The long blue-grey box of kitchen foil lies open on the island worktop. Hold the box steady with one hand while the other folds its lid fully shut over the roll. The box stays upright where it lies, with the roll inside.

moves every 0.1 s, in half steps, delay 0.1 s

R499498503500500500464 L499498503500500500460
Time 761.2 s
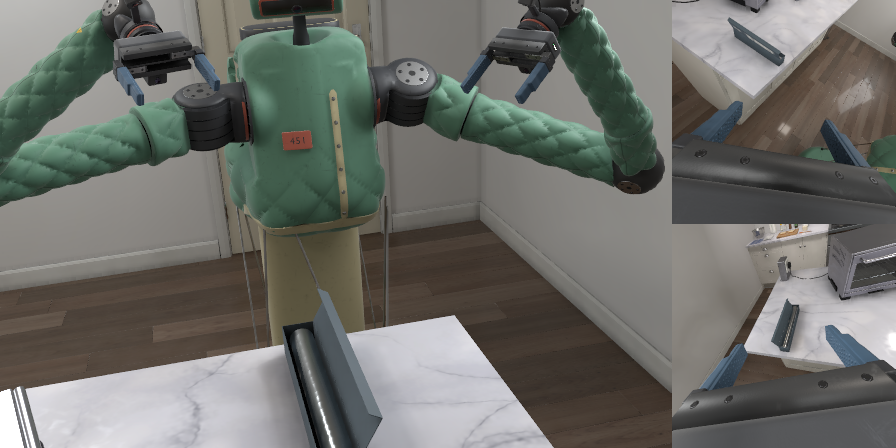C522 R438555527548544424415501447110e310603584 L561573563436561452439498579110e657636641

R504506500500502500500 L495504492500500500460
R512520492500504500500 L485514474498498501460
R520540487500506500500 L477526450498498501460
R524552485501508502500 L472534435497496502460
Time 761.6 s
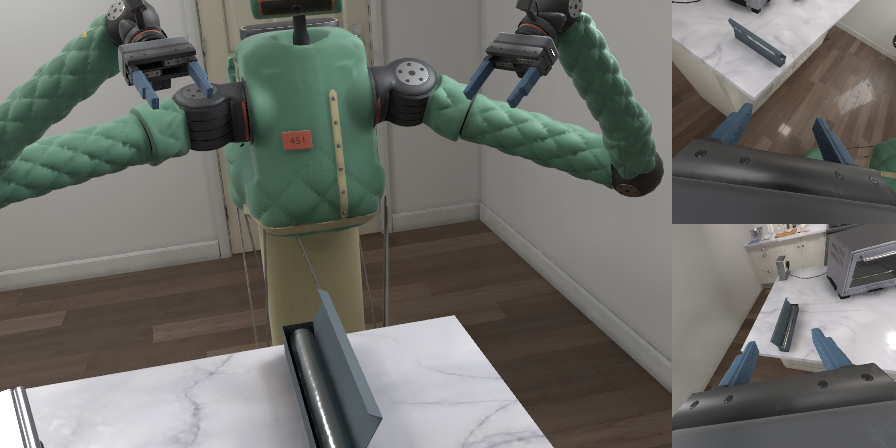C522 R439557526546544423414501449075e311604583 L560575561437560452438498579085e656637639

R529562486503510501500 L467540424497496502460
R533570488503510501500 L466546417497494502460
R534574490501512502500 L467548412497494502473
R535574492501512502500 L469548411495494503500
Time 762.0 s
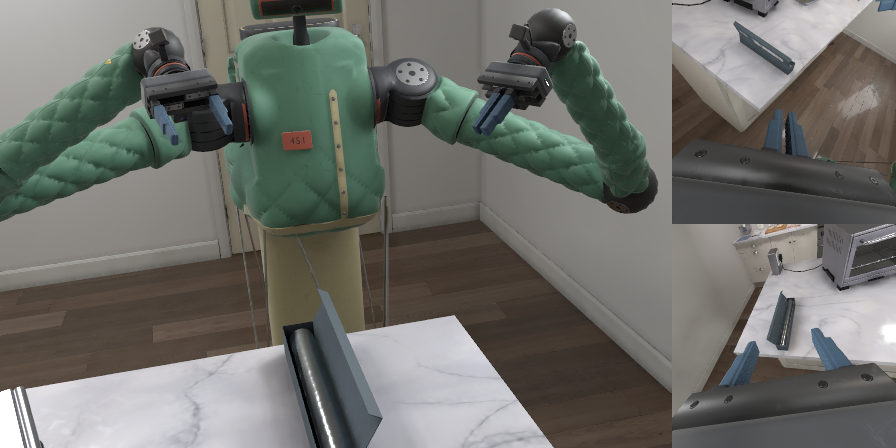C522 R445571522541546421411501454074e315609578 L553584544437559449436498577007e650643631

R536574493501512502500 L468548409e451542450
R536576493503512501500 L468548409497494502500e450542452
R533574495503510501500 L469548408497494502500
R533574495501510502500 L470548410495494503500
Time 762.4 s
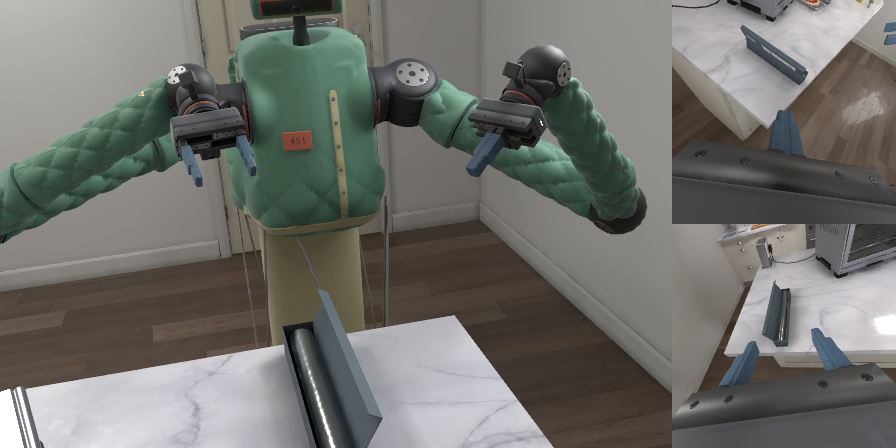C522 R453589520533547418407501463074e322617572 L546596522438556446433498574000e640651621

R533574495501512502500 L468548409495494503500
R534574494503512501500 L466548410495494503500
R533574493503512501500 L464548411497494502500
R535576492501512502500 L464548411497494502500
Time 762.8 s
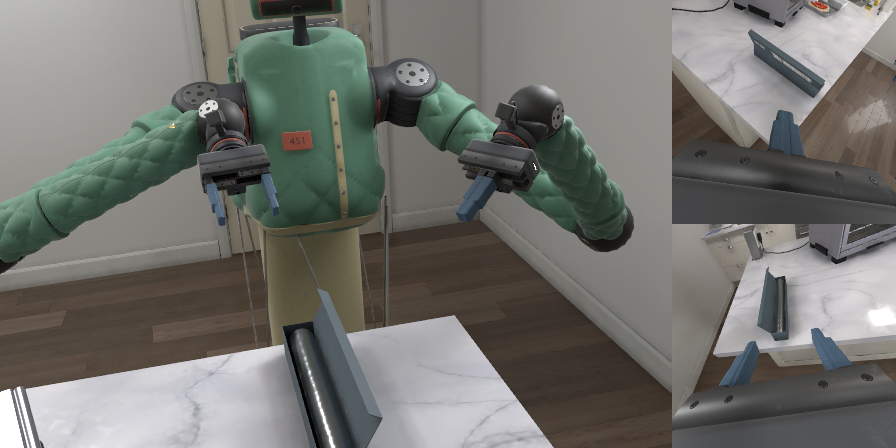C522 R460606518526549417404501471074e329625568 L538606503439554442431499572000e631656613

R534574490501510502500 L461546413494494502500
R534576486503510501500 L455548412495494503500
R530572480501508502500 L451544417497494502500e432524453
R531570475501506502500 L446542420
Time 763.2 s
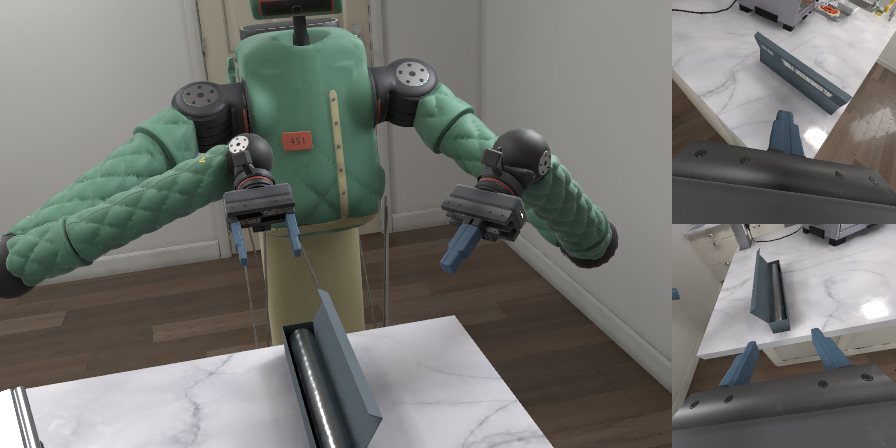C522 R467622514519550416402501479074e338635564 L530617484440551439428499570000e620661605

R528564470 L443540427
R525554465 L443534437
R518540465 L448524453
R514528470 L454516465
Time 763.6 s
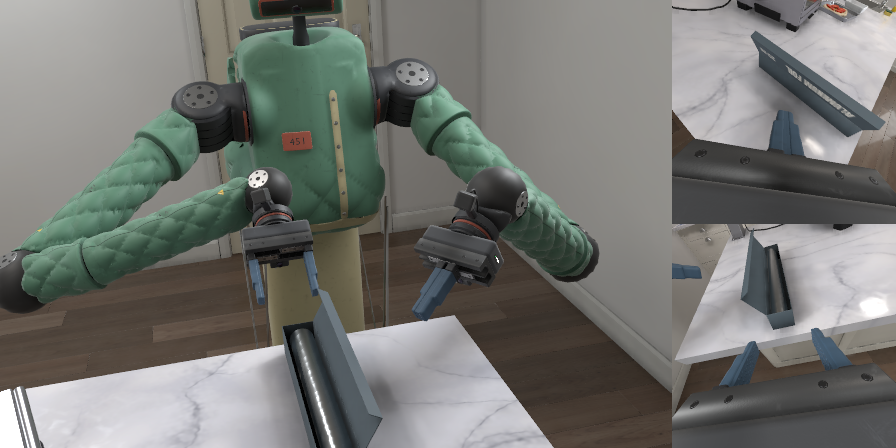C522 R472636507517551415402500480074e343643563 L517626469440551438428500569000e607663596

R509514480 L472508482
L490502495
R503498501
hold
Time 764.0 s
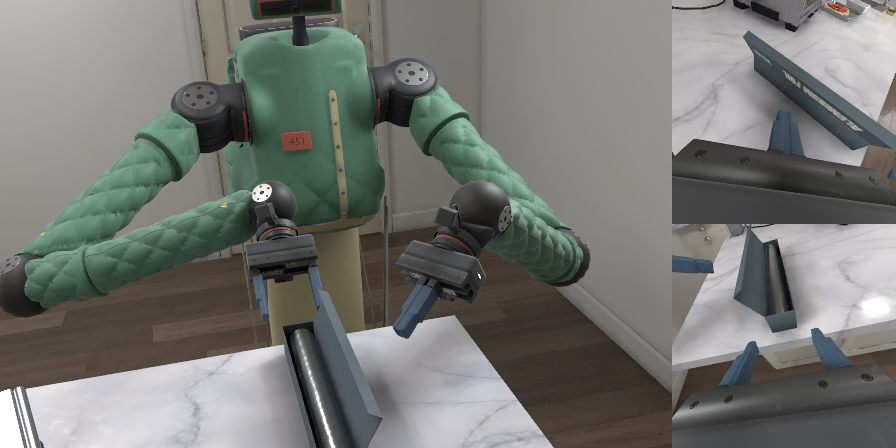C522 R474639503517551415402500480074e344644563 L512628465441551438428500569000e602663592

hold
hold
R502496503
R503494505 L502494503
hold
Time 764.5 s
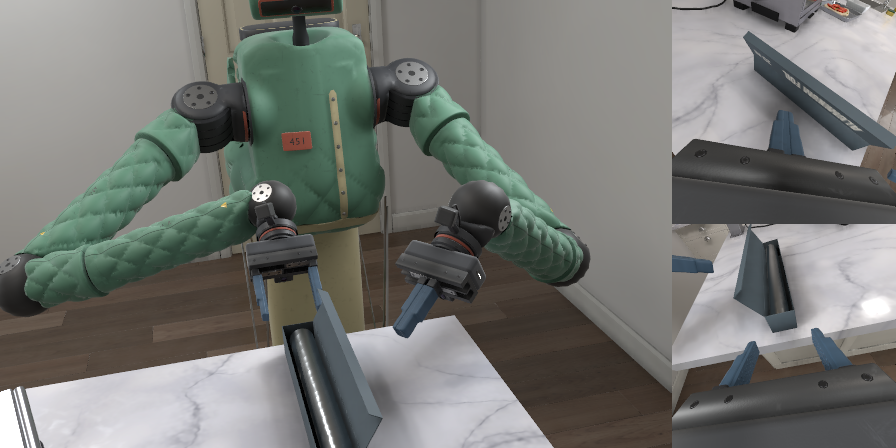C522 R474639503517551415402500480074e344644563 L512628465441551438428500569000e602663592

L502494503
hold
hold
R505508482 L487502494
R509518463 L471508485
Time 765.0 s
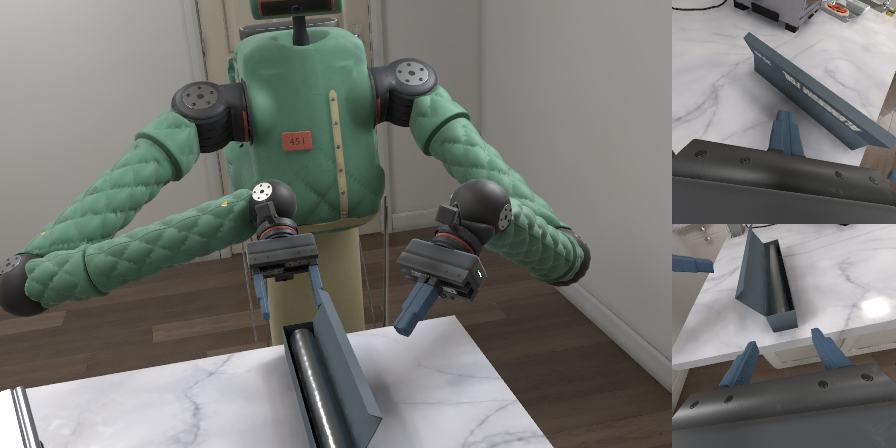C522 R474639503517551415402500480074e345644563 L512628465441551438428500569000e602663592

R511526450 L459512477
R510526453e516520499 L459512474
R509520463497500499500 L460508478
R508510478497500499467 L469506485
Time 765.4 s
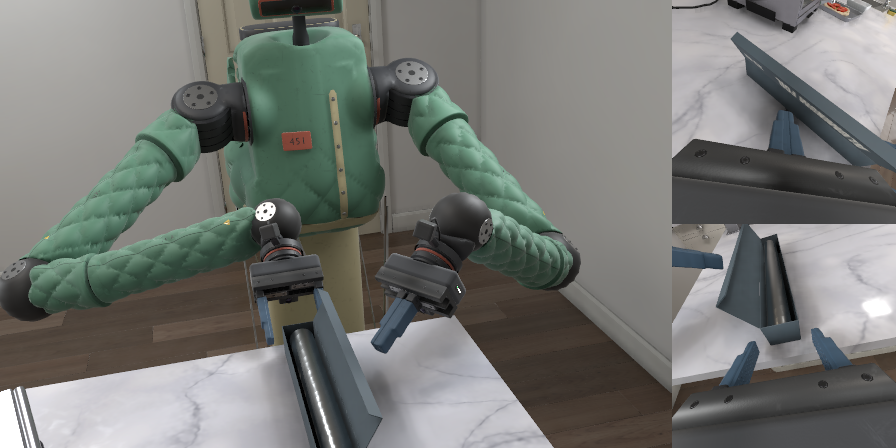C522 R476645493517551416402500480074e347647562 L503631459440551438428500569000e596663588

R505502490 L473502491e467508486
L481502496
L490500499
hold
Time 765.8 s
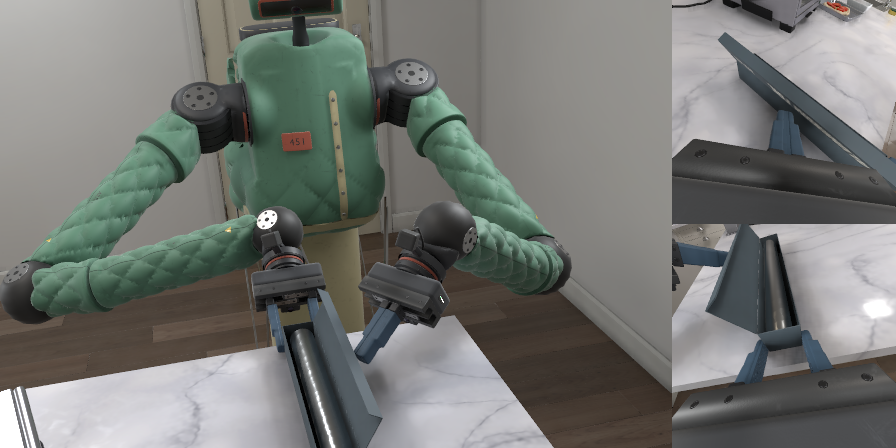C522 R476646490517550415402500480047e348648562 L498632457441551438428500569000e591664585

L501496502
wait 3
L491490501
L482482498502500499500
L472478497505500497500
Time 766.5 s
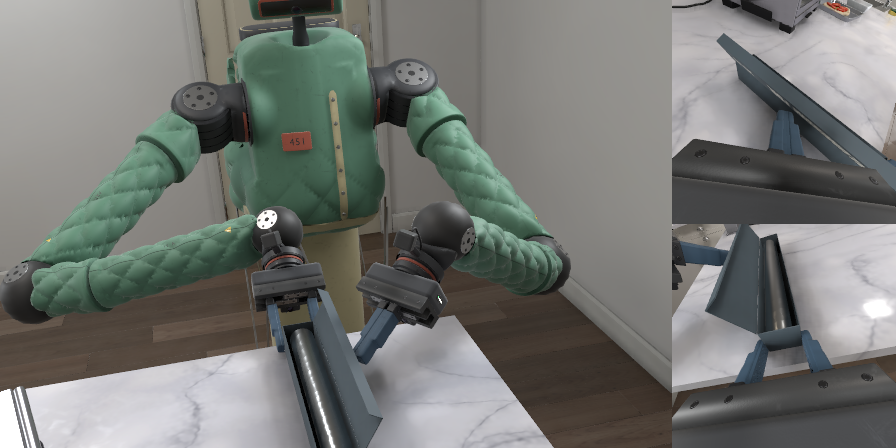C522 R476646490517550415402500480047e348648562 L497632457441551438428500569000e590663585

L466480496506500494500
L461486494506500494500
L459498496507500493500
L465504497507500493500
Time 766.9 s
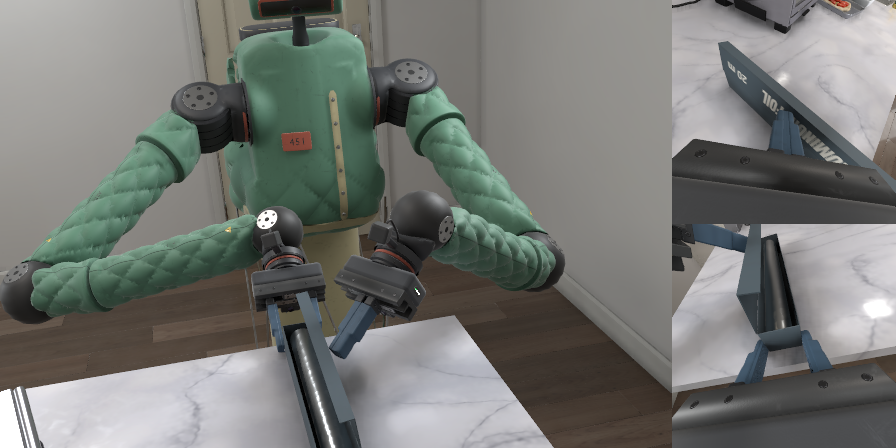C522 R476646490517550415402500480047e348648562 L490629455442555440428500569000e585658579

L470508498506500494500
L479512497506500494500
L484512498504500495500
L490512499505500497500
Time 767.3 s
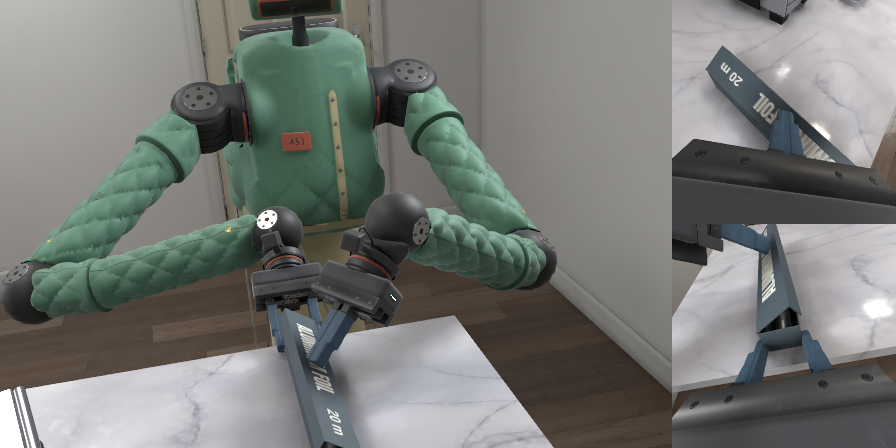C522 R476646490517550415402500480047e348648562 L483631454445561443428500569000e580655576

R502496503 L494512502503500498500
L497506502
L497504502501500497500
L499502503
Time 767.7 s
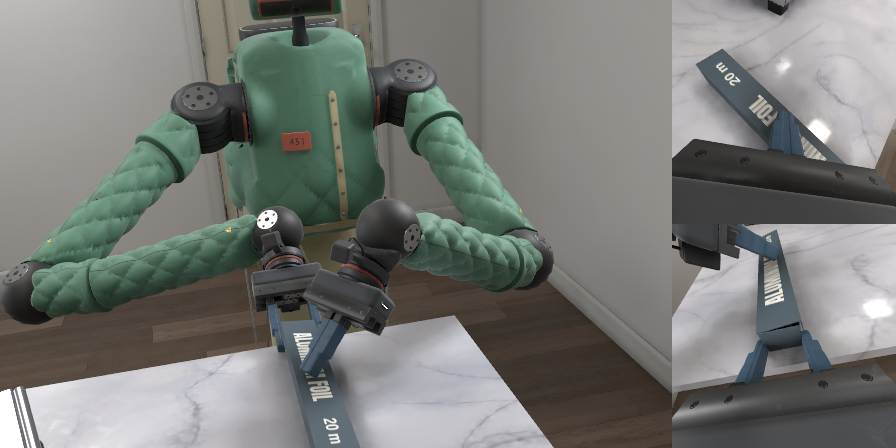C522 R476646490517550415402500480047e348648562 L481634453446563444428500569000e579655575

L499500503
L502502503
hold
L502502503
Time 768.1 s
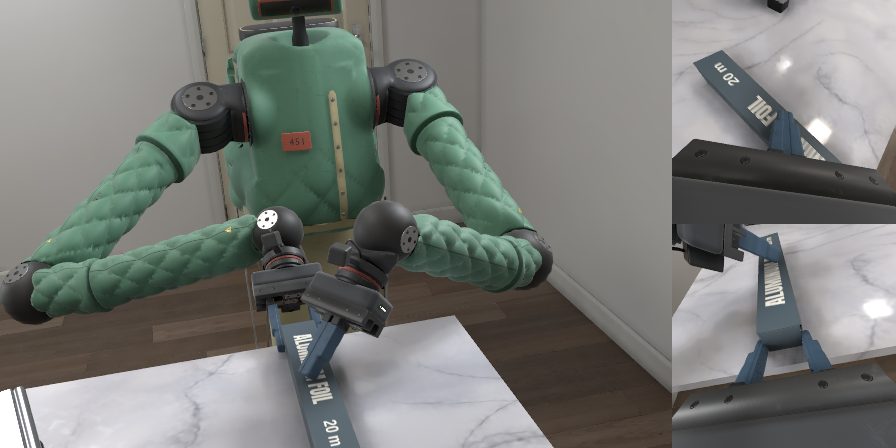C522 R476646490517550415402500480047e348648562 L481635454447564444428500569000e578655575

hold
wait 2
R501496502500500500527 L504486502
L507472507
L515456516
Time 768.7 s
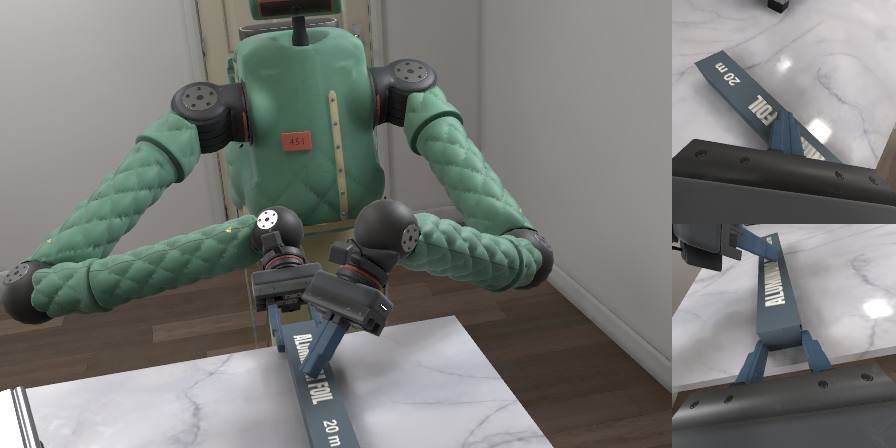C522 R476646490517550415402500480047e348648562 L481634454447564444428500569000e579655575

R502494506 L525448527500500500540e509490499
R499484520 L532446534500500500540
R495474537 L536448541500500500540
R492460550 L540450543500500500540
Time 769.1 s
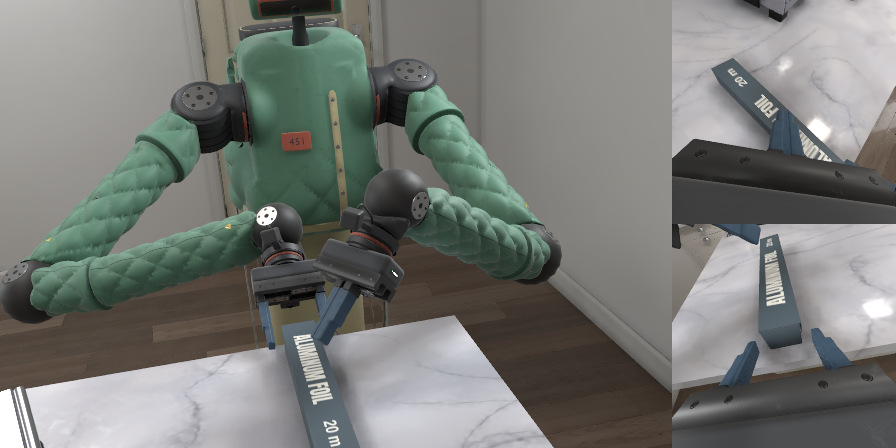C522 R476644493517550415402500480074e348648562 L486624459447564444428500569008e582652575

R491450560 L540450543501500502540
R490446561 L538456540500500500534
R489446557 L533460536
R491454549 L527464528
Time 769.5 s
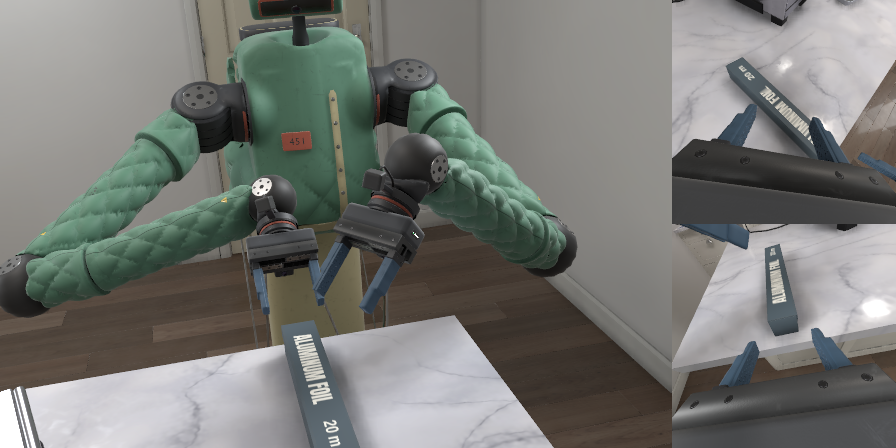C522 R474635505517550415402500480074e345644562 L494615468447564444427500569074e590650577

R493466538 L520472520
R497480521 L510484512
hold
hold
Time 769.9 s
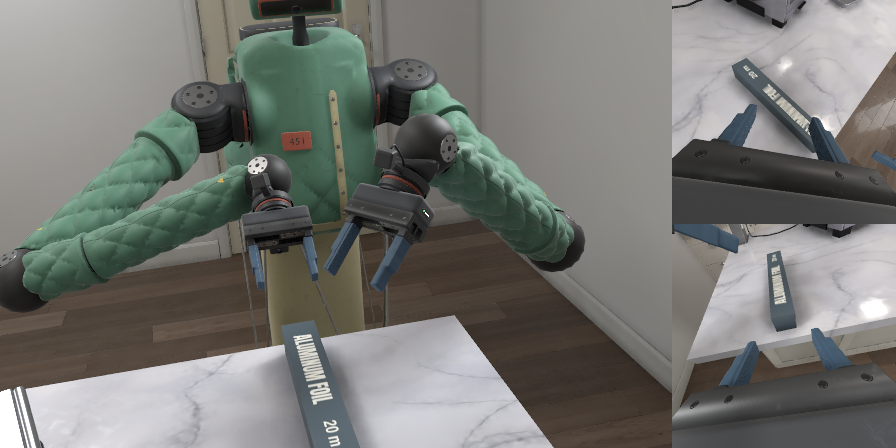C522 R472629511517550415402500480074e345641561 L497610471447564444427500569074e594648578

hold
L502496503
hold
hold
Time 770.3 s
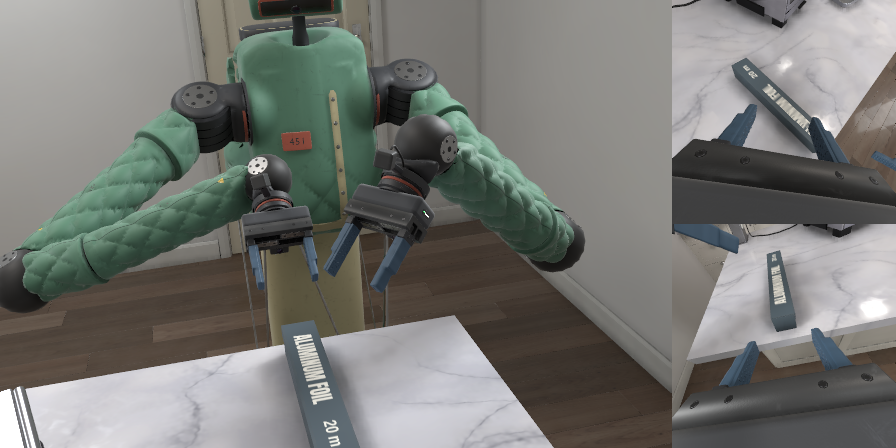C522 R472629511517550415402500480074e345641561 L497610471447564444428500569074e594648578

hold
hold
hold
hold
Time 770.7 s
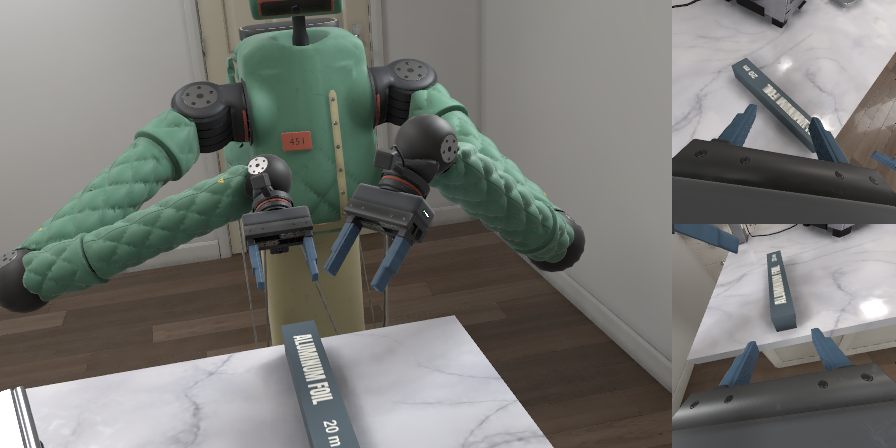C522 R472629511517550415402500480074e345641561 L497610471447564444428500569074e594648578

done
